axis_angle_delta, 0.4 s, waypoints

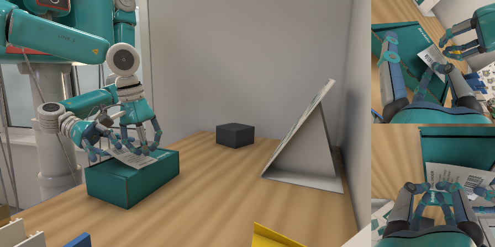R 433 91 889, 2 19 -98, -87 48 8, 17, tips 0 -15 123, 16 0 123, 0 15 123, -16 0 123. L 349 58 880, 81 46 -35, 30 18 94, 0, tips 0 5 123, 83 0 118, 0 -5 124, -87 0 116. Base. Camera 879 -202 1057, -70 68 -20, 70 71 -2

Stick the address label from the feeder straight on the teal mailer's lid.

right position: -0.2 0.3 -0.3; rotation: -0.22 -0.97 -0.09 0.1; gripper: 1.8; thumb: 0.0 -0.1 0.0; index: 0.1 0.0 0.0; middle: 0.0 0.1 0.0; ring: 0.1 0.0 0.0
left position: 0.0 0.0 0.0; rotation: 0.46 -0.39 -0.80 0.1; gripper: 0.0; thumb: 0.0 -0.5 -0.2; index: 0.0 0.0 0.0; middle: 0.0 0.7 -0.4; ring: -0.1 0.0 -0.1
base: 0.0 0.0 0.0
